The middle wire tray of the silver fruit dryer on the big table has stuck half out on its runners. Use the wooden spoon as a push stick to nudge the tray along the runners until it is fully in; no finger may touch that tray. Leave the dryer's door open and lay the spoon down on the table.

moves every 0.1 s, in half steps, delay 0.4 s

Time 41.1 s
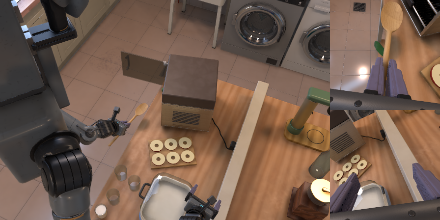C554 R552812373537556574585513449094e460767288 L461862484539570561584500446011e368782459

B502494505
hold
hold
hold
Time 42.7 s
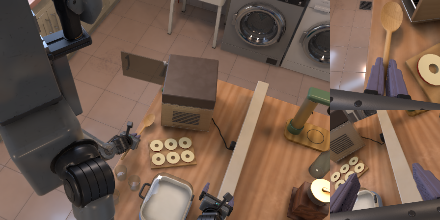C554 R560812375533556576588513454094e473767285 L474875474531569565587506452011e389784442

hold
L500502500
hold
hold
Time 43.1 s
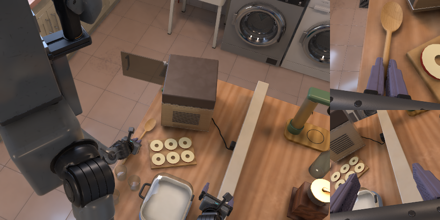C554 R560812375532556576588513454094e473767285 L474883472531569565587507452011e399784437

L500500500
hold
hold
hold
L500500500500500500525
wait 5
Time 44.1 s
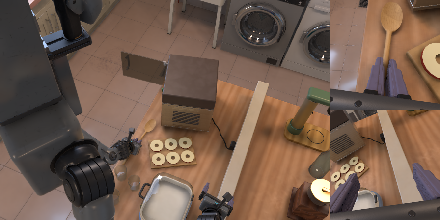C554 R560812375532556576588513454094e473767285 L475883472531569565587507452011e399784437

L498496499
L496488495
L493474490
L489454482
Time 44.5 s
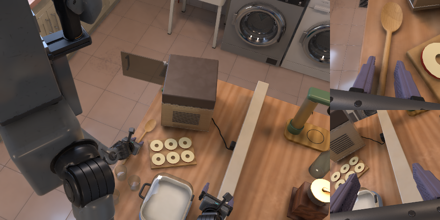C554 R560812375532556576588513454094e473767285 L475883472531569565587507452036e399784437

L487436475
L485424471
L485420471
L486426472
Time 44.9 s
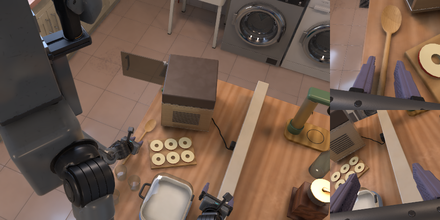C554 R560812375532556576588513454094e473767285 L473877470531569565587507452036e393784438

L488438476
L492456484
L497474490
hold
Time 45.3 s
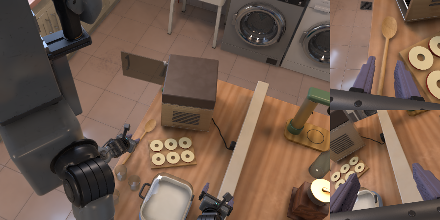C554 R560812375532556577588513454094e473767285 L470860463531570565587507451036e383784440

L500498497
hold
L500500500
hold
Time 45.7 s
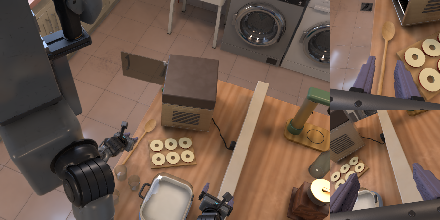C554 R560812375532556576588513454094e473767285 L469854461531569565587507451036e381784440

hold
hold
hold
hold
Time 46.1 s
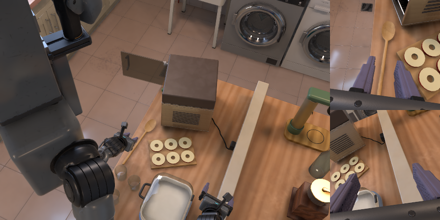C554 R560812375532556576588513454094e473767285 L469854461531569565587507452036e381784439

hold
hold
hold
hold
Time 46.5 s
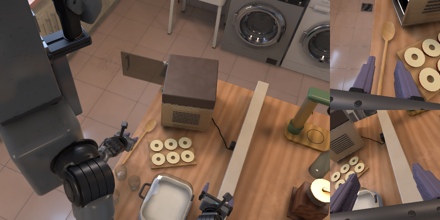C554 R560812375532556576588513454094e473767285 L469854461531569565587507452036e381784439

hold
hold
hold
hold
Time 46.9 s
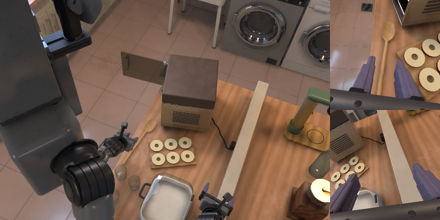C554 R560812375532556576588513454094e473767285 L469854461531569565587507452036e381784439

done
